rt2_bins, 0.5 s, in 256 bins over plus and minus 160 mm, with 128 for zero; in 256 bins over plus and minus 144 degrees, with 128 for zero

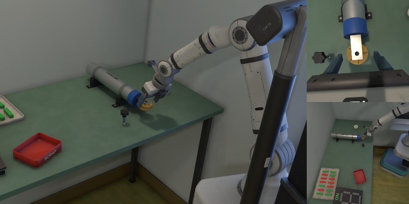R 572 259 81, 41 17 -90, 37 -93 -1, 80. Camera -828 774 900, 82 -32 -48, -31 -95 10

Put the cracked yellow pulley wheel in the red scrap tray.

0 133 130 118 128 128 128 70
